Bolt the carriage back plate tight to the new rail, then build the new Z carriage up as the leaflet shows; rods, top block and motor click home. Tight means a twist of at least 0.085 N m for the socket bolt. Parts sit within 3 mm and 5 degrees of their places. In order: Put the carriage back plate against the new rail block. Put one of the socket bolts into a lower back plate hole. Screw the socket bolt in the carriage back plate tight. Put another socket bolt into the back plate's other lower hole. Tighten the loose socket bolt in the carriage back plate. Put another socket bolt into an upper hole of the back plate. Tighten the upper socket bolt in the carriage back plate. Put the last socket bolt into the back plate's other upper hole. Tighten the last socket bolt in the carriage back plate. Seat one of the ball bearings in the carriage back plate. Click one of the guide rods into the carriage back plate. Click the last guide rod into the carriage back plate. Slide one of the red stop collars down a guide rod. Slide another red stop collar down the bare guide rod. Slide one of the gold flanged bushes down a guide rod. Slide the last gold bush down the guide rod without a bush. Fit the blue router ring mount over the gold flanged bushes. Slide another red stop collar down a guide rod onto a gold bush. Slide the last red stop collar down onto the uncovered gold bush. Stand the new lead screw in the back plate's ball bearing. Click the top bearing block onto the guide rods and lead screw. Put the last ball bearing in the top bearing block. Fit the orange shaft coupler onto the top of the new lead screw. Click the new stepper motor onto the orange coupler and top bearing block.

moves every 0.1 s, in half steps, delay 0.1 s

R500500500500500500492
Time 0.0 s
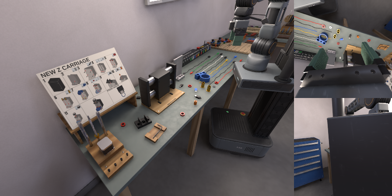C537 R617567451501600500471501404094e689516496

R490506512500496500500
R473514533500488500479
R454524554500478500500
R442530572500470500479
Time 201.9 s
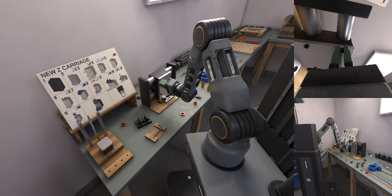C537 R514617441429501571483403485009e554535382

R495500497417500579500
R495498497417500581500
R495498497417500581500
R495498497419500581500
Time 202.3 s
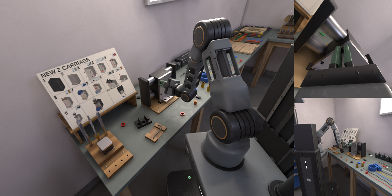C537 R513618441429502571539417541009e554535381

R495496497425500576510
R495496497448500555506
R495496497479500521500
R495496497525498478500
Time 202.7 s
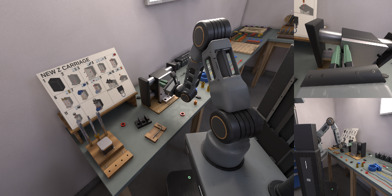C537 R513618441429502571566467567009e554535381

R498496498562498442500
R500502500580498425500
R500500500581498421500
R500500500581500421500
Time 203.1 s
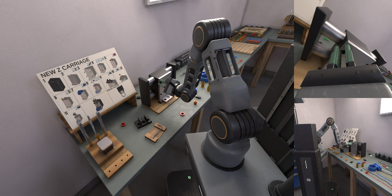C537 R513617440429501570541420543015e554535382

R500500500583500421500
R500502500583498421500
R500500500581498421500
R500500500581500421500
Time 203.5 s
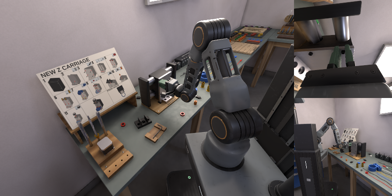C537 R513617440429501570485402487015e554535382

R500500500583500421500
R500500500583500421500
R500498500581500421500
R500500498581500421500
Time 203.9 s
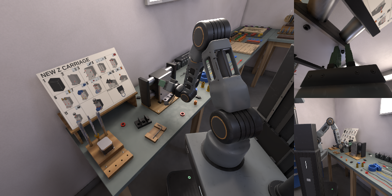C537 R513617440429501570439449439015e554535382

R500500500581498421500
R500500500581498419500
R500498500583500421500
R500500498583500421500
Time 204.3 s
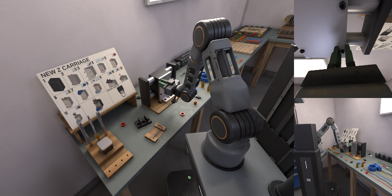C537 R513617440429502570433529431015e554535381

R500502500581500421500
R500500500581500421500
R500498500581498421500
R500500500583498421500
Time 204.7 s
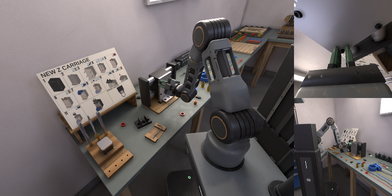C537 R513617440429501570470590468015e554535382

R500500502578500425485
R500500500553500449500
R500500500526500474500
R500500500
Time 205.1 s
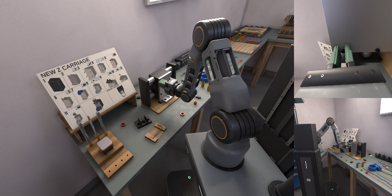C537 R513617440429501570514598513014e554535382

hold
hold
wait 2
R500498500467500533500
R500498500435500565500
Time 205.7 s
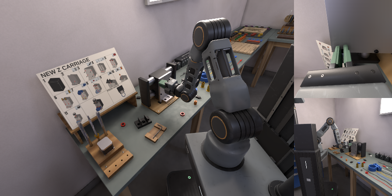C537 R513617440429502570514598512008e554535382

R500498500421502579500
R500500500419502579500
R500500500417500579500
R500500500419500579500
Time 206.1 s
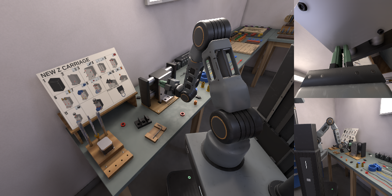C537 R513617440429501570460581458008e554535382

R498500500419500579500
R498502500417500579500
R498502498417500579500
R498502498417502579500
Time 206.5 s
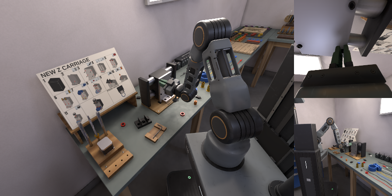C537 R513617441429501570432522430008e554535382

R498502498417502577500
R498502498419500579500
R497502496419500579500
R497502496419500579500
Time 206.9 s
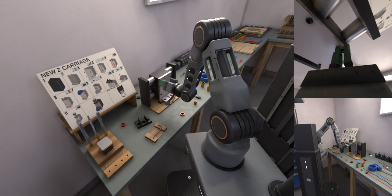C537 R513617441429501571442443443008e554535382

R497500496417500579500
R497500496417500579500
R497500496419498579500
R497500496419500579500
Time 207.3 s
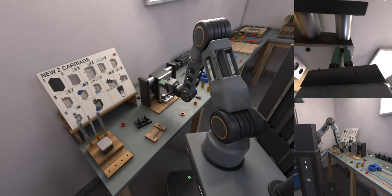C537 R513617441429502571490401492008e554535381

R497498496419500579500
R497498496419500581500
R497498496419500581500
R497498496422500575510
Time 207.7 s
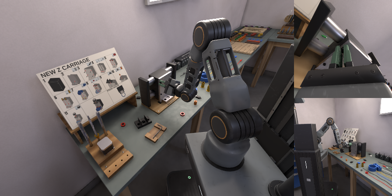C537 R513618441429502571545424547008e554535382

R497496496447500551506
hold
R497496496525500478500
R498498498562500440500
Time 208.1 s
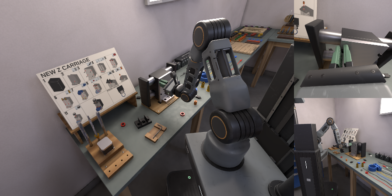C537 R513617441429502570566467568012e554535382

R500502500579498423500
R500500500581498421500
R500500500581500421500
R500500500583500421500
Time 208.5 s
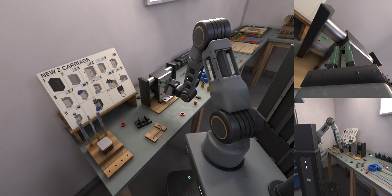C537 R513617440429501570528409531014e554535381

R500500500583498421500
R500500500581498421500
R500500500581500421500
R500500500583500421500
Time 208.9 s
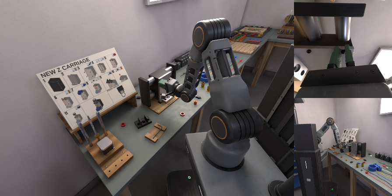C537 R513617440429501570479404480014e554535382

R500500500583500421500
R500500500581500421500
R500500500581500421500
R500500500581498419500
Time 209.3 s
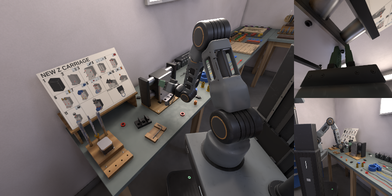C537 R513617440429501570433467433014e554535382

R500500500581498419500
R500498500583500421500
R500500500583500421500
R500500500581500421500
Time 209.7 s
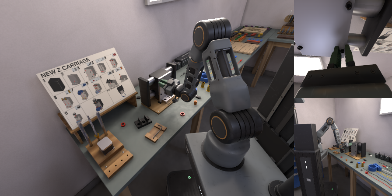C537 R513617440429501570439548437014e554535382

R500500500581498421500
R500500500581498421500
R500500500583500421500
R500500500578500425486
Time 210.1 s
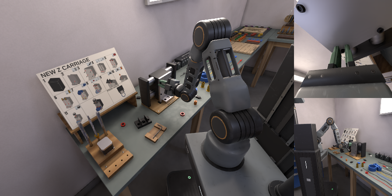C537 R513617440429502570478594475014e554535381

R500500500553500449500
R500500500527500476500
R500500500509500491500
hold
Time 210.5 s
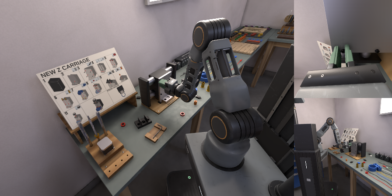C537 R513617440429501570516598515010e554535382

hold
hold
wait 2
R500498500470500531500
R500498500438500560500
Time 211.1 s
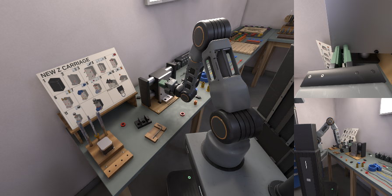C537 R513617440429502570515598513009e554535382

R500498500426500572500
R500500500426502572500
R500500500424502574500
R500500500424500574500
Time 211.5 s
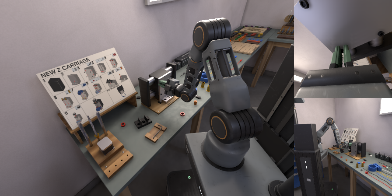C537 R513617440429501570470590468009e554535382

R500500498424500572500
R500500498424500572500
R500502498424500574500
R500502498424500574500
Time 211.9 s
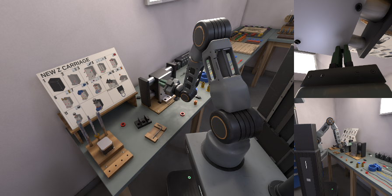C537 R513617441429501570434534433008e554535381

R498502498422500573500
R498502498422500573500
R498500498422500575500
R497500496424500574500
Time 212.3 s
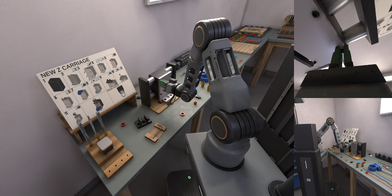C537 R513617441429502571435459436009e554535381

R498500498424500574500
R497500496424500574500
R498498498424500574500
R500498498424500574500
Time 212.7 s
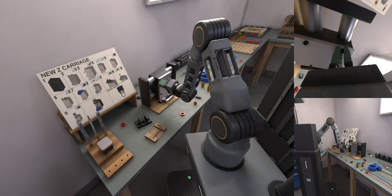C537 R513617441429502571473407475009e554535382

R500498500424500574500
R500498500430500569500
R500500500454502545500
hold
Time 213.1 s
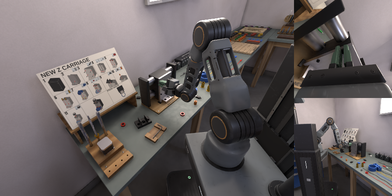C537 R513617440429501570528409531008e554535382

R500500500496500503500
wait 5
R502502500
hold
hold
R502502500479500519500
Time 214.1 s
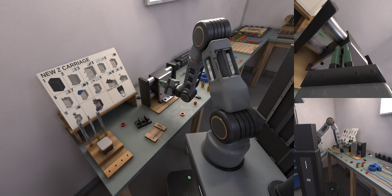C537 R513617440429501570531411533008e554535382

R502502500458500541500
R502502500447500551500
R500502498451500548500
R500502498468500529500
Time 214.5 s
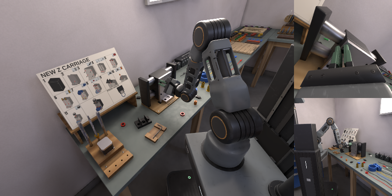C537 R513617441429501570553435555009e554535382

R500500498487500510500
hold
hold
R500500498477500522500
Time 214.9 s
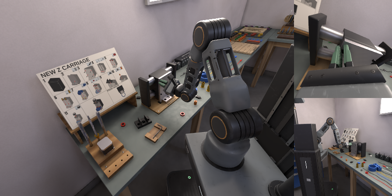C537 R513617441429501570558446560009e554535382

R500500498459500539510
R500502498470500529508
R500502498488500512500
hold
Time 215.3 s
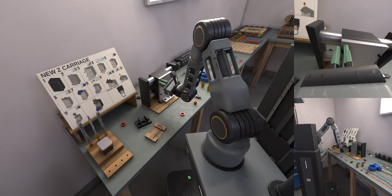C537 R513617441429501570566469568009e554535382

R504500499
R517510493499504492500
R532520485498508484500
R546530485496510474500
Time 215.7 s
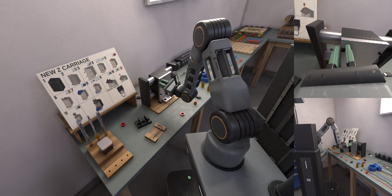C537 R514618440429503571567470568017e555535382

R555538488495512468503
R562534497497514464500
R563528504499516464504
R562524521500514464500
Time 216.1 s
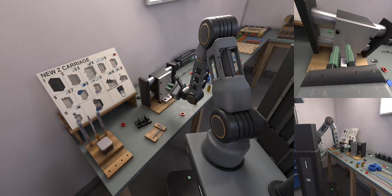C537 R526625437438520576565457563017e559533380

R560524533500512462500
R559528542500510462500
R557534542500508462500
R555538542498506462500
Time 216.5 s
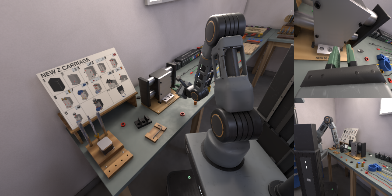C537 R539631443453534581556440558021e564532379

R555536542496506462503
R557532540494504460500
R556528538494502460505
R556524536494500460500
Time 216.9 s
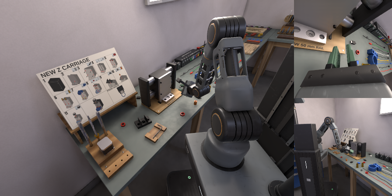C537 R550638452467548581539428558021e567534382

R558520534494500462504
R560514533492500463500
R559508531490498463500
R557504528488496463500
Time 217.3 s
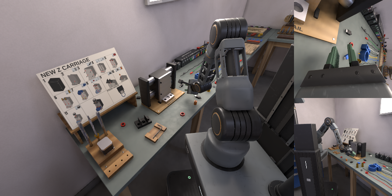C537 R563643459482559579518423562026e570536384

R559502525486494464503
R558498523486494464500
R558496521484492464500
R558494520483490466500
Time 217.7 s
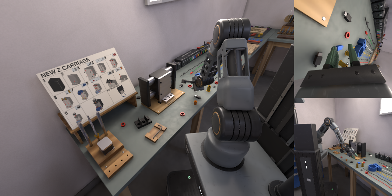C537 R577643465497570571492429570029e573537384

R557492518481488469503
R555492516479488471500
R555492514477486471500
R555492514476484473500
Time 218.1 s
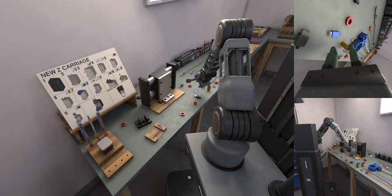C537 R589642469508580560470444578032e576538385

R554492512474484478500
R550494513473482482500
R548498513471478482500
R548500513471476484500
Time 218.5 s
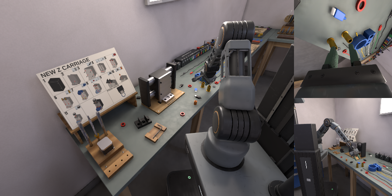C537 R598641471514587547455463581032e578540386

R546504511472476488500
R544508511472476492500
R543512514473474494500
R539518516473472498500
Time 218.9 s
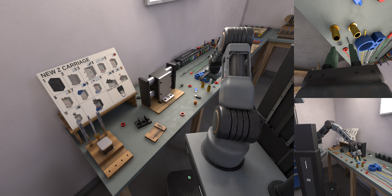C537 R608642474515594531438484577032e583546391

R537522519474470500500
R533528517476470502500
R529534516479472505500
R519536507485478506500
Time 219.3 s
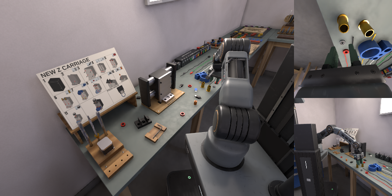C537 R616646477510598515423498563032e588559397

R508534501490484503500
R502520498494492501500
R500508500
hold
